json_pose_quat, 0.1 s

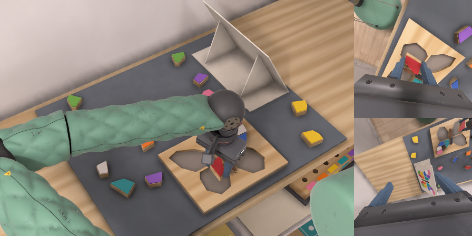R 666 -392 430, 0 0 -100, 0 100 0, 110. L 535 -39 81, 1 0 -100, 92 40 1, 41. Camera -70 392 1092, 59 -31 -75, -47 -89 0
{"right": {"position": [0.666, -0.392, 0.430], "rotation": [0.001, 0.000, -1.000, -0.001], "gripper": 0.110}, "left": {"position": [0.535, -0.039, 0.081], "rotation": [0.001, 0.548, 0.836, 0.003], "gripper": 0.041}}

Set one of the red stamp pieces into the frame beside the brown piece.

{"right": {"rotation": [0.001, 0.000, -1.000, 0.000]}, "left": {"position": [0.522, -0.051, 0.074], "rotation": [0.001, 0.598, 0.801, -0.001], "gripper": 0.038}}
